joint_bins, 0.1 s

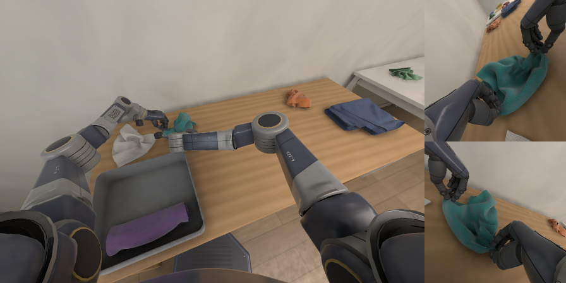R joints -13 77 -106 62 40 -73 108, 557 118 839, 13 5 -99, 96 -24 11, 1, tips 16 40 123, 20 57 125, 4 55 124, -13 51 122, -27 53 109. L joints 31 73 -84 24 119 -62 -78, 670 279 837, 3 -6 -100, -56 82 -7, 0, tips 16 -43 123, 20 -57 126, 3 -55 125, -13 -50 122, -28 -52 109. Torso joints 572. Base. Head 0 52. Camera 110 2 1426, 62 0 -79, 0 -100 0

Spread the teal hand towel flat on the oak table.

128 129 131 127 132 126 126 0 128 128 128 128 128 128 128 128 128 128 128 128 128 128 128 116 132 132 104 131 114 116 0 128 128 128 128 128 128 128 128 128 128 128 128 128 128 128 128 128 128 128 128 128
